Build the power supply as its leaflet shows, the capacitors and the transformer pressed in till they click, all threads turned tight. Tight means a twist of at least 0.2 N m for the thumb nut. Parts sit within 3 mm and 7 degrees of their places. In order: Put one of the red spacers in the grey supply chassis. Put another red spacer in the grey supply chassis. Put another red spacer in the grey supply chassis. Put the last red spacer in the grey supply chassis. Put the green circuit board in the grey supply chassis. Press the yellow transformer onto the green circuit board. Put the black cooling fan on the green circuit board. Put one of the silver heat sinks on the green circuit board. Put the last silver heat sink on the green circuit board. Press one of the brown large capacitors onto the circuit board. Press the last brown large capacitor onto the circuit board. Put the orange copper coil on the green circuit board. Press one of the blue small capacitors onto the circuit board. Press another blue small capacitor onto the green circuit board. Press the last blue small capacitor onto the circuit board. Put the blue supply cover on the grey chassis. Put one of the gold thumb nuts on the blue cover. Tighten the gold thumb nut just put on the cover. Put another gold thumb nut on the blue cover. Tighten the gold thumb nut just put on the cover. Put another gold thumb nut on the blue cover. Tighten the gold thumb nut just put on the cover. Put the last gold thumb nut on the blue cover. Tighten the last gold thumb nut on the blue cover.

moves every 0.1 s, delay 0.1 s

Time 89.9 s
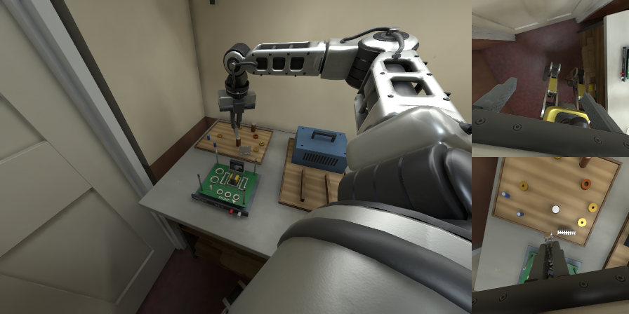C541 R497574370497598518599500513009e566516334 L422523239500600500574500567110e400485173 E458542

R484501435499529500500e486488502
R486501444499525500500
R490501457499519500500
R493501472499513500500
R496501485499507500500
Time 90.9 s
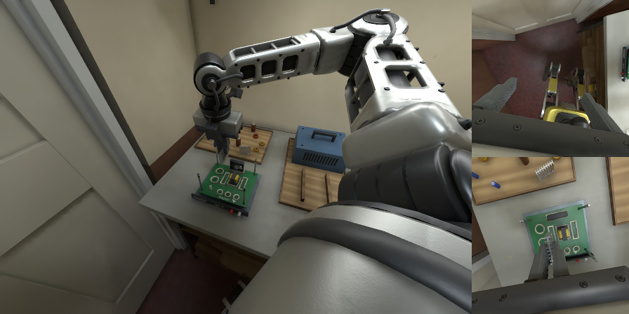C541 R490574339506599516594500465009e558510335 L422523239500600500574500567110e401485173 E458542

R500505499
R500511499
R500518500
R499525500
R500533500
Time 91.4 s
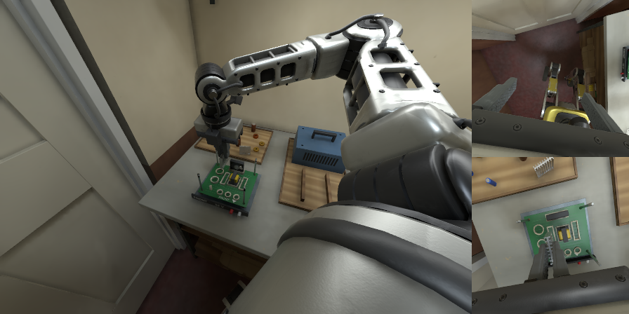C541 R490580338506599516594500465009e557511336 L422523239500600500574500567110e400485173 E458542

R500537500e492508504
R500531500e493508504
R500521500e495508503
R500514500e498508502
R500509500e498507501
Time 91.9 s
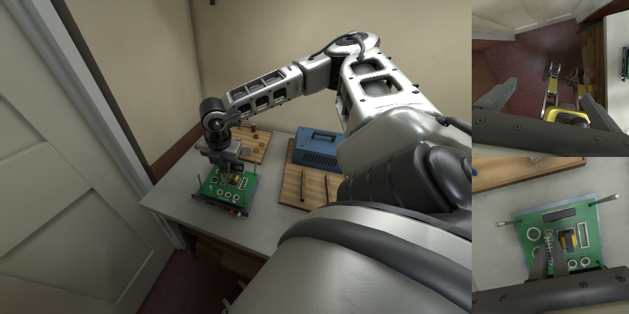C541 R490596338506599516594500466009e554517338 L422523239500600500574500567110e400485173 E458542

R500505500e501507501
R500503500e502507501
hold
hold
hold
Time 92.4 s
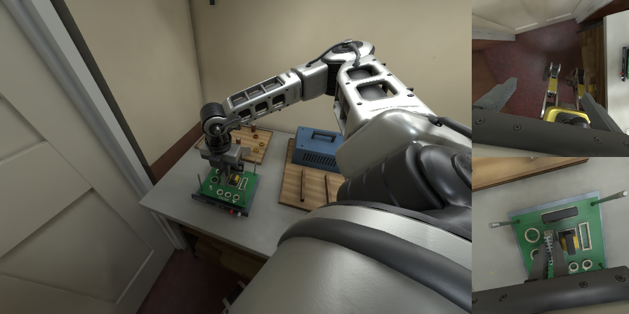C541 R490598338506599516594500465009e554520338 L422523239500600500574500567110e400485173 E458542

R500500500500500500505
hold
hold
hold
R500498500
R500495500
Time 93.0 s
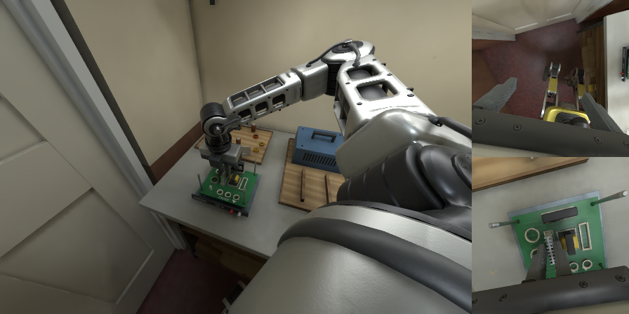C541 R490598338506599516594500465014e554520338 L422523239500600500574500567110e400485173 E458542

R500484500
R500469500
R506465512499498500540
R516472532496493501500
R524489548493490501500
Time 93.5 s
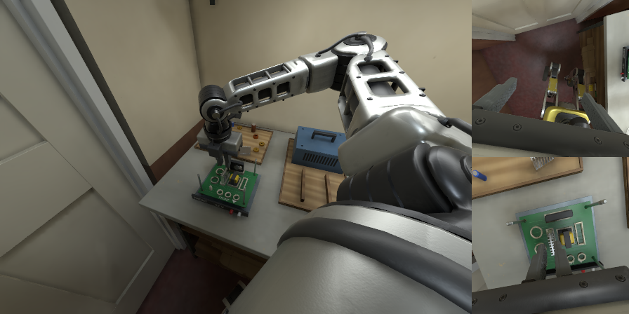C541 R490587340505599516594500467025e558517337 L422523239500600500574500567110e400485173 E458542

R528508555492488502500
R528521555493487501500e513509496
R527525553494488501500
R521521542495490501500
R513517525497494500500
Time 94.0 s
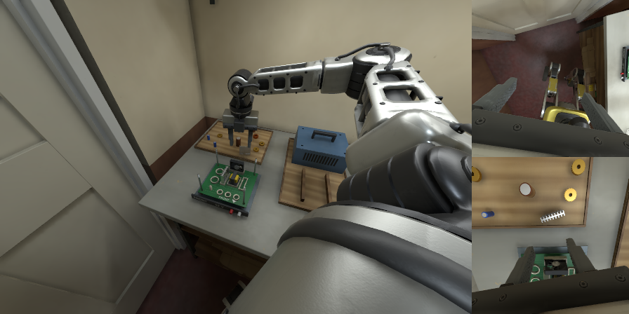C541 R504590368500600503599500487054e567521334 L422523239500600500574500568110e400485173 E458542

R506510511499497500500
R502504504
hold
hold
hold
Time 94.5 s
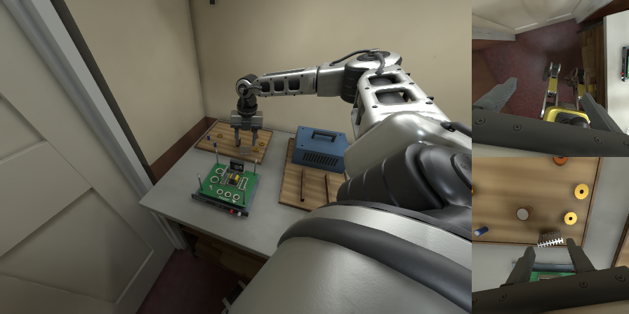C541 R508595375500600499600500492054e566523335 L422523239500600500574500567110e400485173 E458542

hold
R500506500
R500512501
R501517501500499500500
R500519500
R500514500
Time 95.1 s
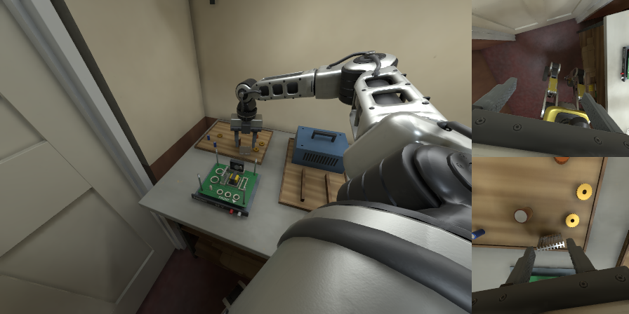C541 R508599375500600500600500493054e565525336 L422523239500600500574500567110e400485173 E458542

R500507500
R500502500
R500501500
R500500500500500500487
R500500500
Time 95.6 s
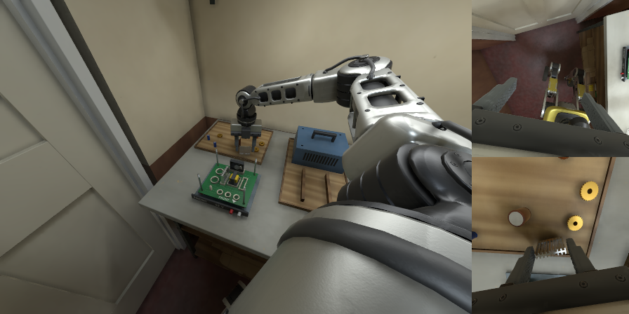C541 R508603375500600500600500493054e564526336 L422523239500600500574500567110e400485173 E458542

hold
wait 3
R500498500
R500493500
R500480500
R500466499
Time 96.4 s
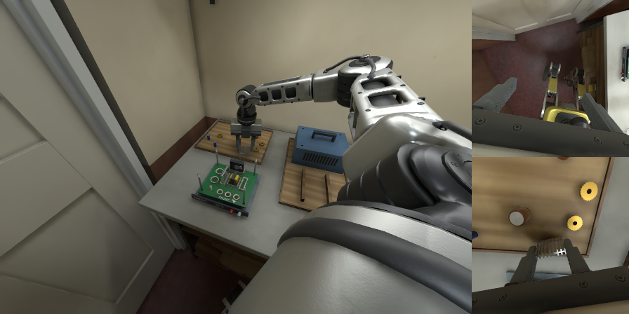C541 R508603375500600500600500493045e565525336 L422523239500600500574500567110e400485173 E458542

R499454496500497500500
R499449491500492500500
R498458476500479499500e512489493
R497472461499467499500e515494492
R497487454499460500500e516501492
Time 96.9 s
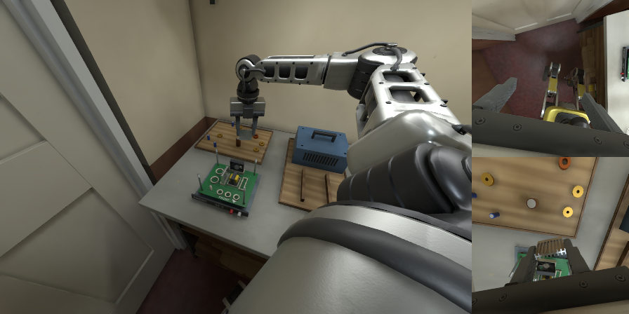C541 R508580370500600500600500508045e570521333 L422523239500600500574500567110e400485173 E458542

R497496452499458500500e514503493
R496500451500458500500e511503494
R496501451500459500500
R497501456499463500500
R497500463499468500500
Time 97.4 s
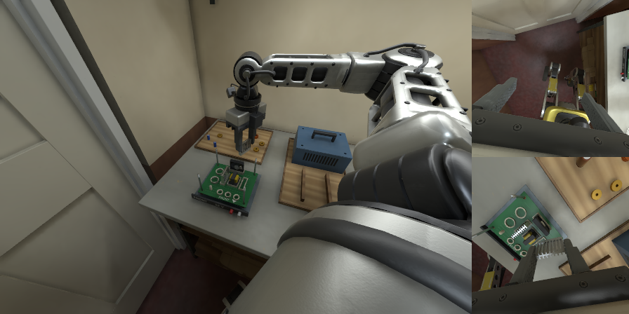C541 R506577345500600501567499574045e577521330 L422523239500600500574500568110e400485173 E458542

R498501474499477500500
R499501484499486500500
R499500493499494500500
hold
R500500500
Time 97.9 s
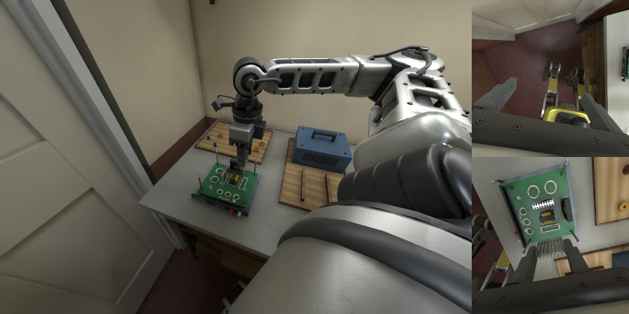C541 R505577332500600500535500594045e577522329 L422523239500600500574500567110e400485173 E458542

hold
R500501500
R500505500
R500511501
R500518501
R500525500
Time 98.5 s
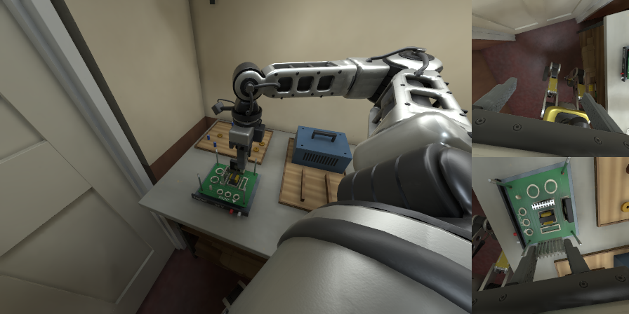C541 R505580332500600500535500594045e577522330 L422523239500600500574500567110e400485173 E458542

R500532500
R501536500e497504502
R500531500
R500522500
R500514500
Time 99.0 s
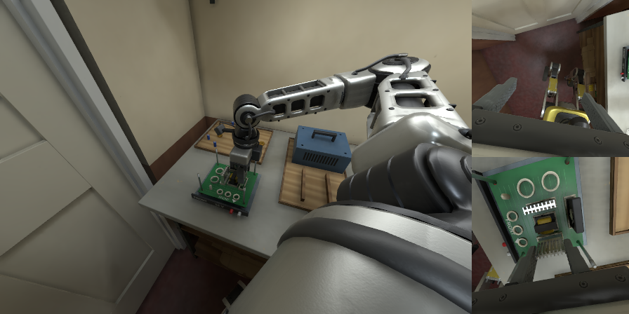C541 R505596332500600500535500594045e575525331 L422522239500600500574500567110e401485173 E458542

R500509500
R500505500
R500503500
hold
hold
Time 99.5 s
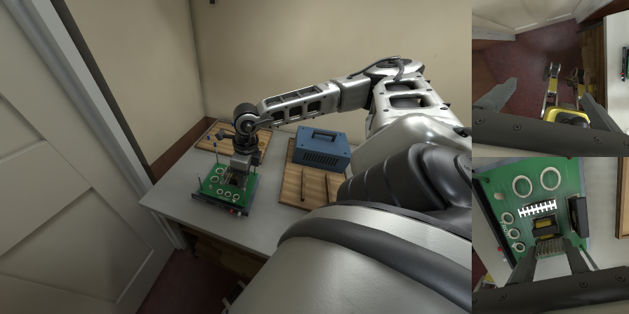C541 R505600332500600500535500594045e575526331 L422522239500600500574500567110e401485173 E458542

R500500500500499500510
R500500500500500500505
hold
R500500500500500500500
hold
R500496500
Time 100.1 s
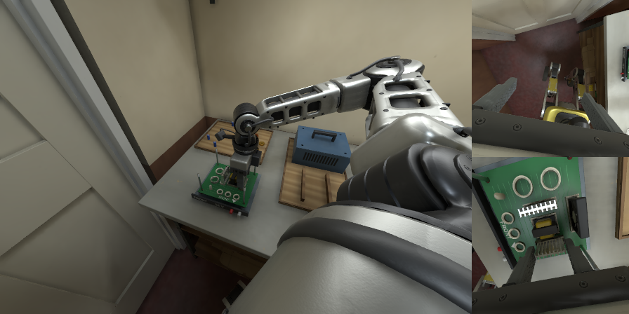C541 R505600332500600500535500594050e575526331 L422522239500600500574500567110e401485173 E458542

R500490500
R500475500
R499462504500500500480
R498461523500501500500
R497470543
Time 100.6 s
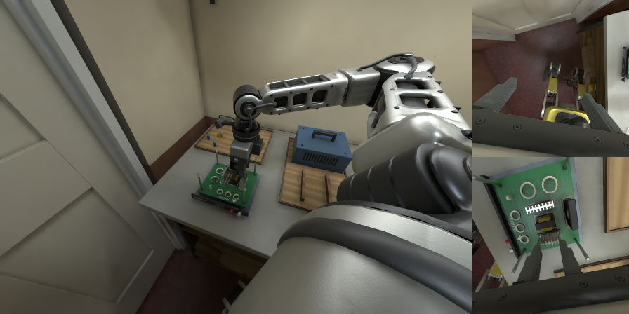C541 R505588334500600500535500594030e576524330 L422522239500600500574500567110e400485173 E458542

R496488559500502500500e485490507
R496504568500502500500
R496515571500503500500
R496520570
R496521567501502500500
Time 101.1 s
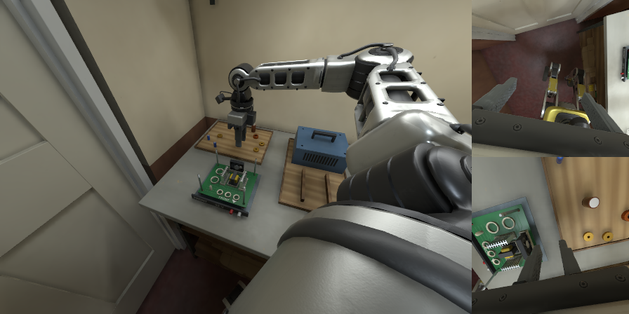C541 R503586367500600499539501592030e568521334 L422523239500600500574500567110e400485173 E458542

R496520561502502500500
R497517543502502500500
R499513524
R500507510
hold
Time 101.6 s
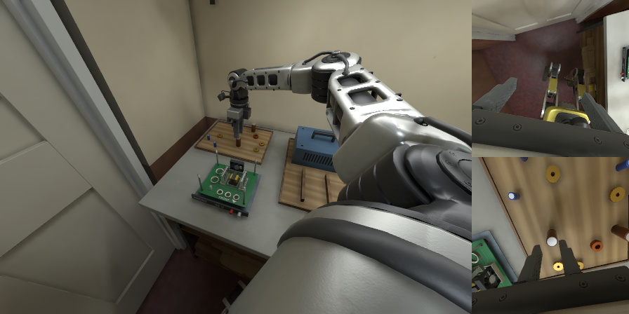C541 R501595390500600500541500591030e551525340 L422523239500600500574500567110e400485173 E458542

hold
hold
R500507501
R500514501
R500520500
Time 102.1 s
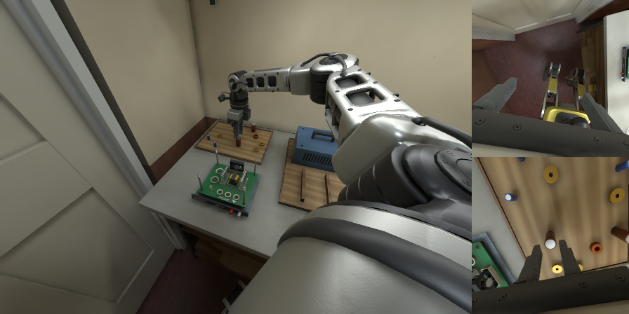C541 R501597391500600500541500591030e551525340 L422523239500600500574500567110e400485173 E458542

R500520499
R500515500
R500508500
R500503500
hold
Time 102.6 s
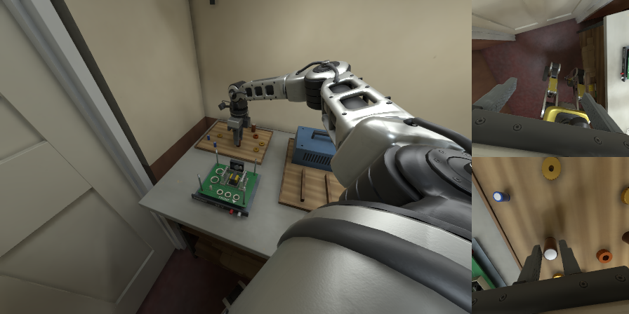C541 R501604390500600500541500591030e549529340 L422523239500600500574500567110e400485173 E458542

R500500500500500500470
hold
hold
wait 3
R500497500
R500492500
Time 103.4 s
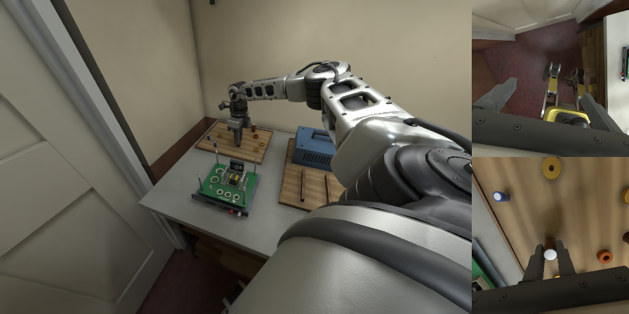C541 R501604390500600500541500591020e549529340 L422523239500600500574500567110e400485173 E458542

R500479500
R500465499e505483498
R498453496
R495449489
R488459470500501499500
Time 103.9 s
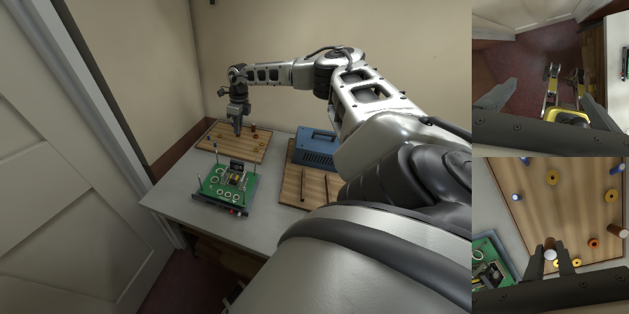C541 R501587389500600501541500591020e552522339 L422523239500600500574500567110e400485173 E458542

R481474451500502499500
R476488439499503500500
R474497435499503500500e505492497
R475501438499503500500
R479501446
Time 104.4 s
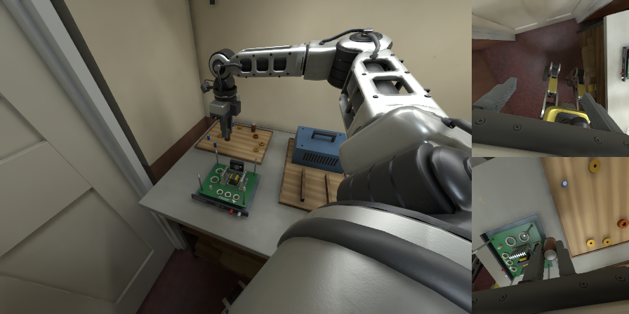C541 R490578361500600501545499589020e557516337 L422523239500600500574500567110e400485173 E458542

R485501462
R490501477499501500500
R495501489
hold
hold
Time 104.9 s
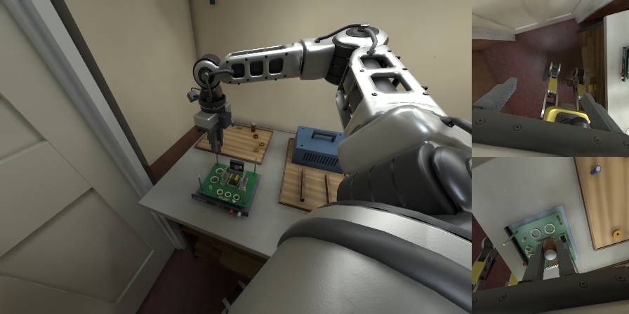C541 R484578347501600500547499588020e555514337 L422523239500600500574500567110e400485173 E458542

R500500500
R500501500
R500505500
R500512500
R500521500
R500529499
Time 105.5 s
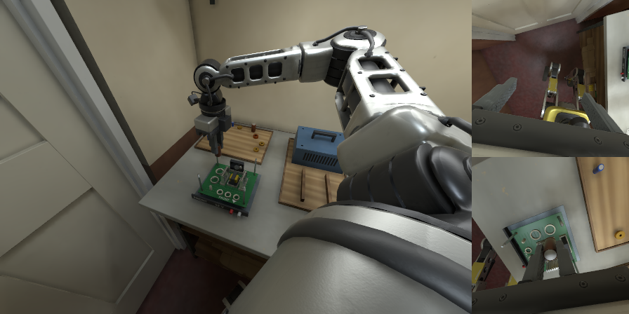C541 R484580347501600500547500588020e555515337 L422523239500600500574500567110e400485173 E458542

R500535500501500501500e497509502
R500538500e494510503
R500530500
R500519500
R500513500
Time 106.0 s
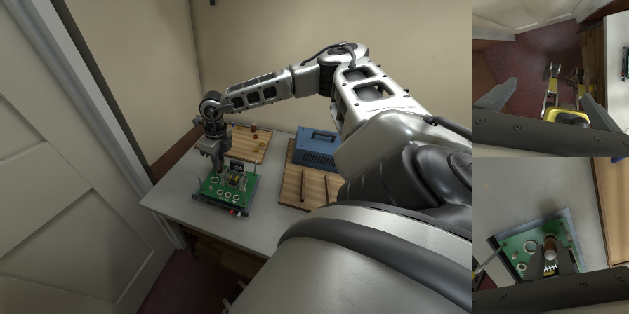C541 R484599346500600501547499588020e552521339 L422523239500600500574500567110e400485173 E458542

R500511500
R500512500
R500515500
R500515500
R500514500
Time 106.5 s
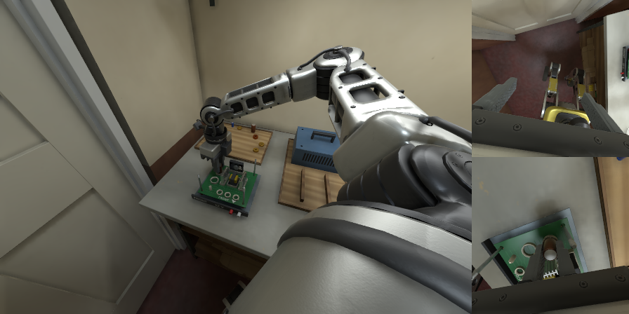C541 R484602347500600501547499588021e551522340 L422523239500600500574500567110e400485173 E458542

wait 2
R501510500
R501507500
R501503500
R500500500
hold
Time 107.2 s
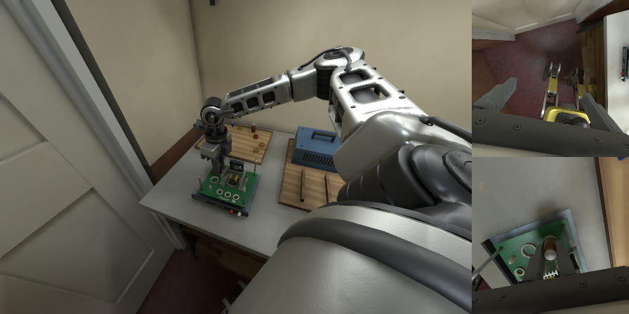C541 R484601347500600501547499588020e552523339 L422523239500600500574500568110e400485173 E458542

R500500500499500500510
R500500500499500500506
hold
hold
R500499500
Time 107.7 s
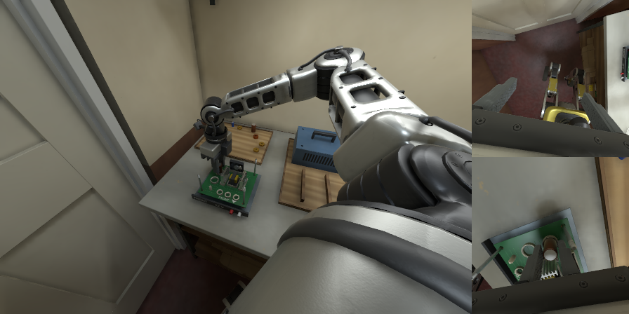C541 R484601347500600500547500588026e552523339 L422523239500600500574500567110e400485173 E458542

R500497500
R500493500
R500482500
R501470502500500500504
R506461512501503502500
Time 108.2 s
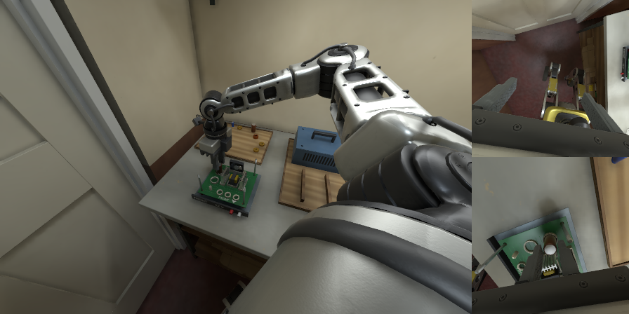C541 R484596347500600500547500588026e553521339 L422523239500600500574500567110e400485173 E458542

R512460525503506504500e520490493
R521474543505510507500e527497491
R528491558506513509500e529506491
R532503565507515510500
R532508566508515509500
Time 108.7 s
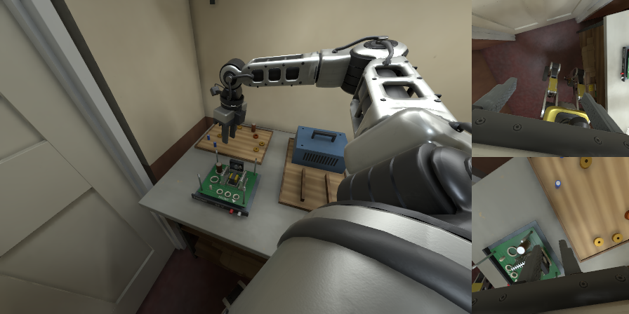C541 R494582367489599509561500579030e565519335 L422523239500600500574500567110e400485173 E458542

R532511566508515509500
R532514566509515508500
R532515566510515508500
R532515564511515507500e495506503
R529513558510514506500
